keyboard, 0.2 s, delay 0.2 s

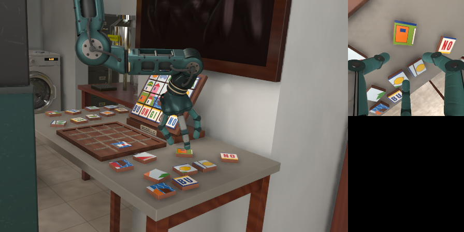R 53 325 1002, 28 96 4, 89 -24 -39, 74, tips 0 -45 152, 39 23 153, -39 23 152. Base. Camera 1195, 2 24 97, 100 -6 0

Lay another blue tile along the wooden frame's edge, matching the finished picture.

> d15 f9 s10 j5
